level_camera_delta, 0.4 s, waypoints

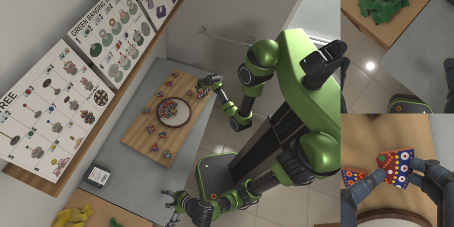R 244 1297 961, 0 100 0, 70 -1 -71, 31, tips 0 -24 146, 12 25 147, -12 22 147. L -14 1042 114, -56 82 -13, -22 0 98, 126, tips 0 75 145, 12 -74 147, -12 -74 147. Base. Camera 1357, 0 86 51, 100 0 0

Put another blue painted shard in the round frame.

R478485490500469501485t500509498i500492498m500492498 L500500501500500500500 B500500500
